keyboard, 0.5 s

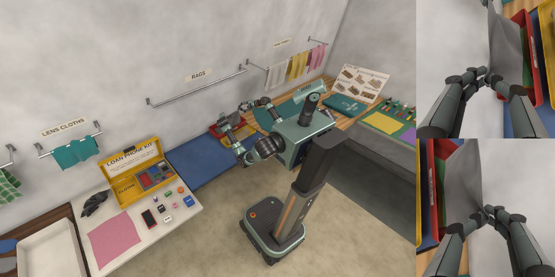R 245 1077 1514, -78 52 35, -34 -82 47, 0, tips 0 -5 147, 12 6 148, -12 6 148. L 93 1079 1397, 7 48 88, 34 81 -47, 0, tips 0 7 147, 12 -6 148, -12 -3 148. Base. Camera 2072, -2 69 73, 100 3 0

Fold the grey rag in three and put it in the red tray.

R> a2 f7 w2 L> a3 f7 w3
